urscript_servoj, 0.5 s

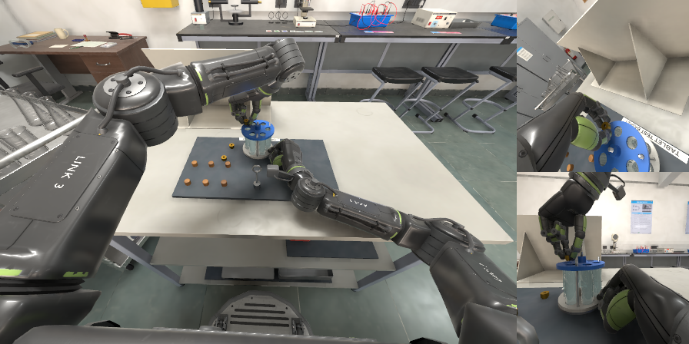R joints 49 33 -71 115 -20 -61 115, 547 -18 876, 62 54 -57, 78 -32 54, 0, tips 21 44 81, 17 50 125, 6 43 74, -10 41 66, -22 39 60. L joints 102 -1 -95 56 64 -110 109, 596 62 963, 4 8 -100, -49 -87 -8, 8, tips 16 -35 124, 24 -58 125, 6 -57 124, -10 -40 62, -21 -39 56. Torso joints 307. Base. Head 2 48. Camera 94 5 1275, 67 3 -74, 4 -100 0
servoj([0.8564, 0.5833, -1.2454, 2.0081, -0.3408, -1.0697, 2.0098]) # right
rq_move(255) # right
set_thumb([0.021, 0.044, 0.081]) # right
set_index([0.017, 0.050, 0.125]) # right
set_middle([0.006, 0.043, 0.074]) # right
set_ring([-0.010, 0.041, 0.066]) # right
set_little([-0.022, 0.039, 0.060]) # right
servoj([1.7820, -0.0105, -1.6597, 0.9782, 1.1168, -1.9156, 1.8963]) # left
rq_move(234) # left
set_thumb([0.016, -0.035, 0.124]) # left
set_index([0.024, -0.058, 0.125]) # left
set_middle([0.006, -0.057, 0.124]) # left
set_ring([-0.010, -0.040, 0.062]) # left
set_little([-0.021, -0.039, 0.056]) # left
set_torso([0.307])
set_base([0.000, 0.000, 0.0000])
set_head([0.0410, 0.8383])

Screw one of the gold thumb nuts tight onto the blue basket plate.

servoj([0.8541, 0.5821, -1.2478, 1.9984, -0.3348, -1.0646, 2.0108]) # right
rq_move(254) # right
set_thumb([0.021, 0.045, 0.080]) # right
set_index([0.016, 0.052, 0.125]) # right
set_ring([-0.010, 0.040, 0.066]) # right
set_little([-0.022, 0.039, 0.061]) # right
servoj([1.7825, 0.3858, -1.6094, 1.5001, 1.0841, -1.3651, 1.2409]) # left
rq_move(255) # left
set_thumb([0.016, -0.050, 0.119]) # left
set_index([0.022, -0.052, 0.122]) # left
set_middle([0.005, -0.051, 0.121]) # left
set_ring([-0.010, -0.041, 0.058]) # left
set_little([-0.021, -0.040, 0.052]) # left
set_base([0.000, 0.000, 0.0005])
